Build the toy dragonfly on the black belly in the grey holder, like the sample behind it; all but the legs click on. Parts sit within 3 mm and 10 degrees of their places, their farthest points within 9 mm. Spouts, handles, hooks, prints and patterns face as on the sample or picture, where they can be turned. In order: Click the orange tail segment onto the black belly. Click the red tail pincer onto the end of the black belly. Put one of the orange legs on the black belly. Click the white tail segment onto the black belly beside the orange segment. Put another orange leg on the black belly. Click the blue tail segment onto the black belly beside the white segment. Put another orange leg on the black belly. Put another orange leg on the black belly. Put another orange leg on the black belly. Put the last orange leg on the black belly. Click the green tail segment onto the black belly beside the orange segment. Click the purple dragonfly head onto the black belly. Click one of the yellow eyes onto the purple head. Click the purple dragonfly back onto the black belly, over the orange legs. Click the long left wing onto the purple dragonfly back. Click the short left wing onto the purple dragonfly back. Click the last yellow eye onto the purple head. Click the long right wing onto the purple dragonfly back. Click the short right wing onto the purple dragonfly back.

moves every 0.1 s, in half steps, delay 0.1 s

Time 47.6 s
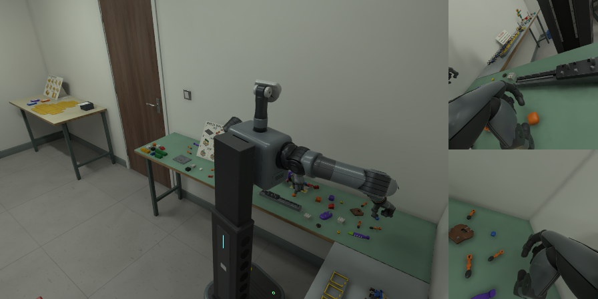C528 R699744522500600499597500523014t517526607i526567609m506544575r487541567e633647455 L613773617500600500491500600021t517479608i526428609m506456575r487460567e534693645

hold
L500500500
hold
L498506500500498500500
L496512502500494500500
L494516502500494500500
L496516502500494500500
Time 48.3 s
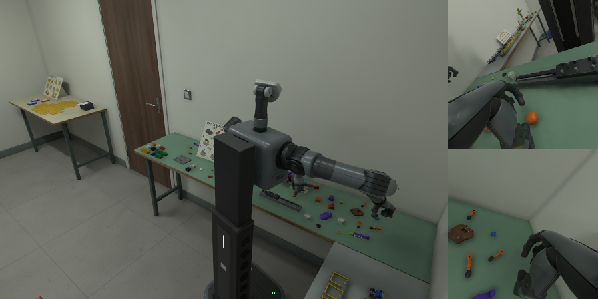C528 R699744522500600499597500523014t517526607i526567609m506544575r487541567e633647455 L613774617500600500489500599021t517479608i526428609m506456575r487460567e533693644

L498518500
L498520500
L500518500
L500512500
L500510500
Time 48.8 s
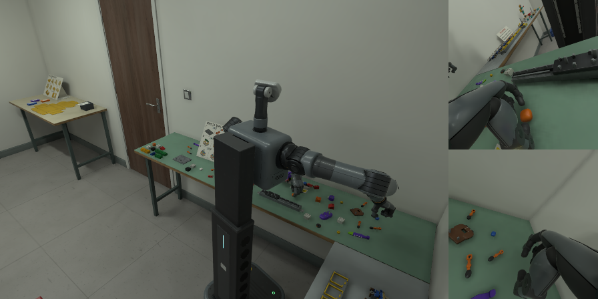C528 R699744522500600499597500523014t517526607i526567609m506544575r487541567e633647455 L612779618500600500487500599021t517479608i526428609m506456575r487460567e533695643

L500508500
L500506500
L500502500
hold
hold
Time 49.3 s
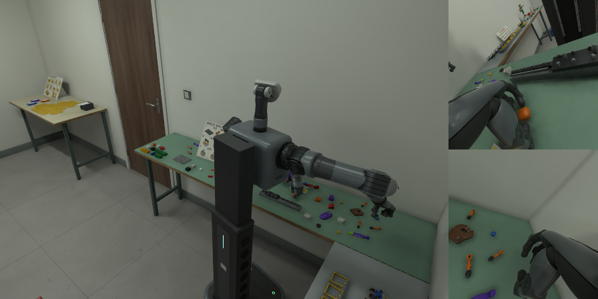C528 R699744522500600499597500523014t517526607i526567609m506544575r487541567e633647455 L612781618500600500487500599021t517479608i526428609m506456575r487460567e534696642

L500502500
L500506500
hold
L500502500
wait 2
L500502500
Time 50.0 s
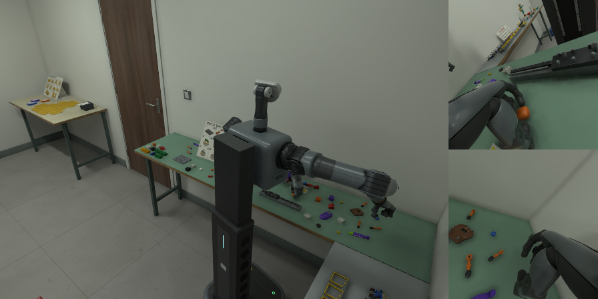C528 R699744522500600499597500523014t517526607i526567609m506544575r487541567e633647455 L612782618500600500487500599021t517479608i526428609m506456575r487460567e534696642

L500506500
hold
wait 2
L500498500t500495500i500505500
L500492500
L500492500
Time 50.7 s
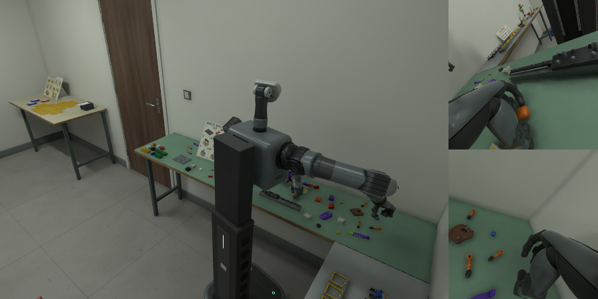C528 R699744522500600499597500523014t517526607i526567609m506544575r487541567e633647455 L612782618500600500487500599020t517479608i526429609m506456575r487460567e534696642

Li500505500
Lt500499500i500505500
Lt500499500
Lt500498500i500505500
Lt500497500i500505500
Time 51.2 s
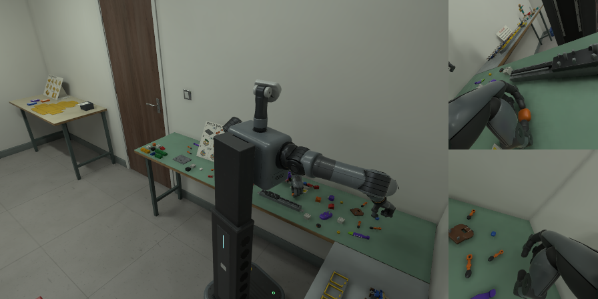C528 R699744522500600499597500523014t517526607i526567609m506544575r487541567e633647455 L612781618500600500487500599011t517474608i525437609m506456575r487460567e534696642

Lt500501500i500501500
Lt500497499i500503498m500500499r500500499
Lt501493497i500506496m500500497r500500497
Lt501490497i499508496
L500496500m500500497r500500497e502492506
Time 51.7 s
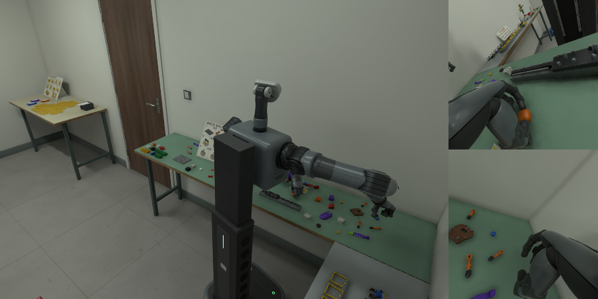C528 R699744522500600499597500523014t517526607i526567609m506544575r487541567e633647455 L612781618500600500487500599010t517473608i525438609m506456574r487460566e534696642

L498476500t501490496i499510495m500500497r500500497
L496450498500502500500m500500497r500500497
L488426488500508500500m500500497r500500497
L478416476500518500500
L459430449500536502500m500500497r500500497
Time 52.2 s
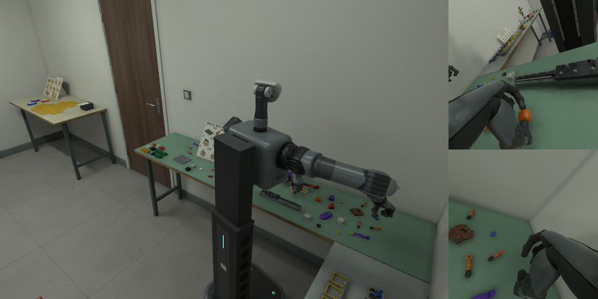C528 R699744522500600499597500523014t517526607i526567609m506544575r487541567e633647455 L611771617501600500489500599010t517473608i525438609m506456569r487460561e531692646

L443454425500552502500
L439482421500556502500
L445500429500550502500m500500497r500499498
L459516449500536500500
L476524468500522500500e512506492
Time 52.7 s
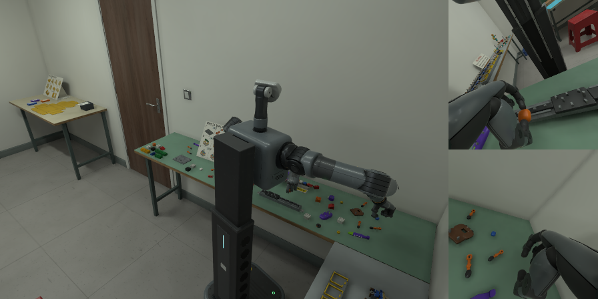C528 R699744522500600499597500523014t517526607i526567609m506544575r487541567e633647455 L598761599500600500530500595010t517473608i525438609m506456566r487459558e530690648

L488522484498510502500m500499499r500498499
L498514496
L500506500
hold
hold
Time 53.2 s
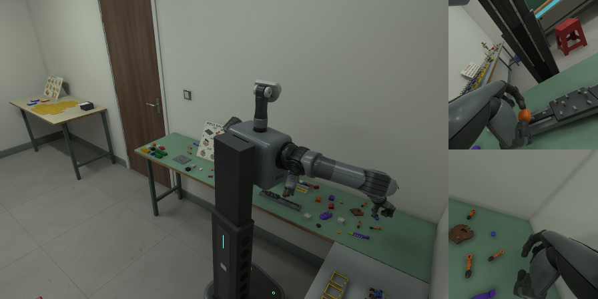C528 R699744522500600499597500523014t517526607i526567609m506544575r487541567e633647455 L595765595499600500540500592010t517473608i525438609m506455564r486457556e532691647

hold
L496508502500498500500
L494514504500496500500
L492516506500496500500
L494516504500496498500
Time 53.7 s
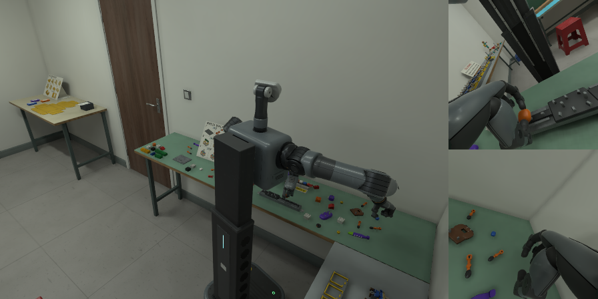C528 R699744522500600499597500523014t517526607i526567609m506544575r487541567e633647455 L594767595499600500538500592010t517473608i525438609m506455564r486457556e531692647

L498514500
L500510496
L500506494
L500506496
L500506498
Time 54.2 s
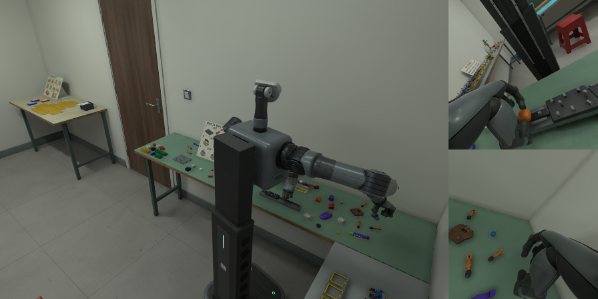C528 R699744522500600499597500523014t517526607i526567609m506544575r487541567e633647455 L594770595500600500537500593010t517473608i525438609m506455564r486457556e530693646

L500506500
L500506500
L500504500
hold
hold
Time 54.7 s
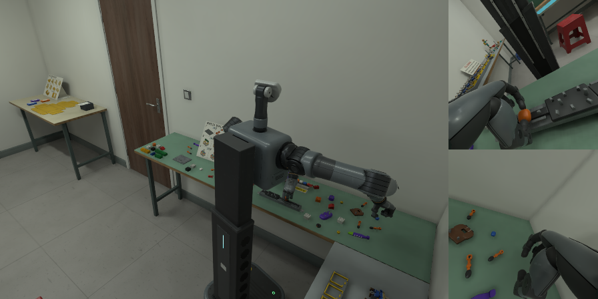C528 R699744522500600499597500523014t517526607i526567609m506544575r487541567e633647455 L594772595500600500537500593010t517473608i525438609m506455564r486457556e530693645

hold
L500502500
hold
L500502500
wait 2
Lt501493497i499508496
Lt501497499i500503499
Lt500501500i500499500
Lt500502500
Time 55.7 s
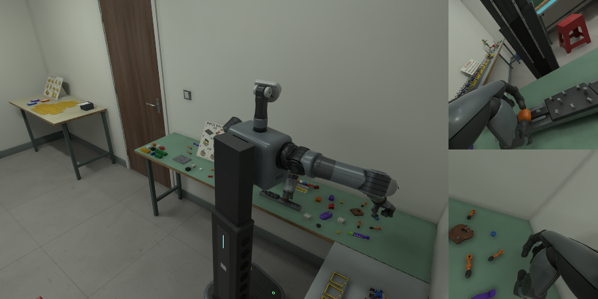C528 R699744522500600499597500523014t517526607i526567609m506544575r487541567e633647455 L594772595500600500537500593010t517473608i525438609m506455564r486457556e531694645

Lt500503500i500497500
Lt500504500i501495500m500500502r500501502
Lt500504500i501493500m500501505r500501505
Lt500502500m500502507r500501505
Lm500501508r500501505
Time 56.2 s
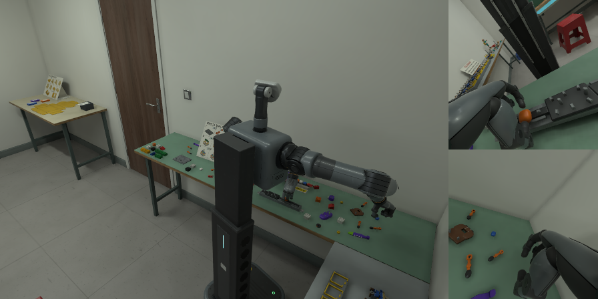C528 R699744522500600499597500523014t517526607i526567609m506544575r487541567e633647455 L594772595500600500537500593018t517478608i526431609m506456567r487458559e531694645

Lr500501505
Lm500500504r500501505
Lm500500502r500501504
L498496500
L498492500
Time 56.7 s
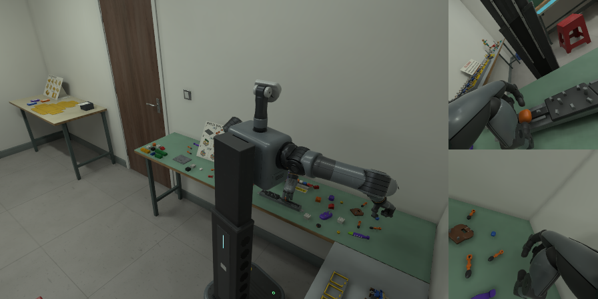C528 R699744522500600499597500523014t517526607i526567609m506544575r487541567e633647455 L594772595500600500537500593018t517478608i526430609m506457574r487459566e531694645

L500488500
L500486500
L500486500
L500490500
hold
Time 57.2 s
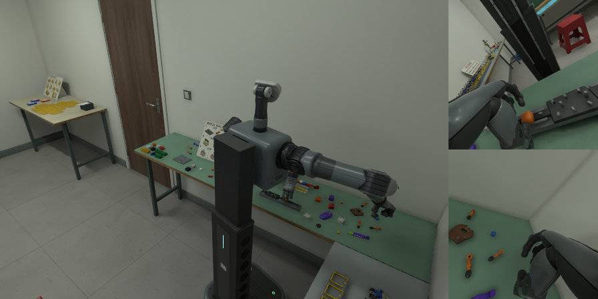C528 R699744522500600499597500523014t517526607i526567609m506544575r487541567e633647455 L594769595500600500537500593018t517478608i526429609m506456574r487460567e530693646

hold
hold
Lt500495500i499505500
hold
Li499505500
Li499505500
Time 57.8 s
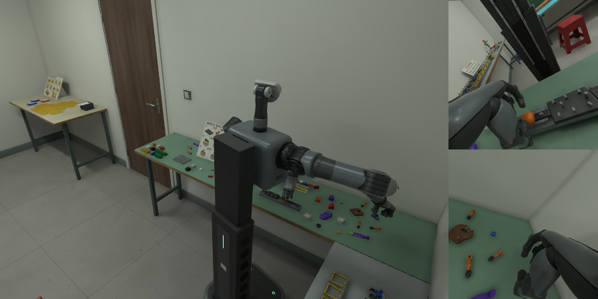C528 R699744522500600499597500523014t517526607i526567609m506544575r487541567e633647455 L594769595500600500537500593012t517474608i526434609m506456574r487460567e530692646

Li499505500
Lt500499500i499505500
Lt500497500i499506500
Lt500496500i500506500
Li500506499
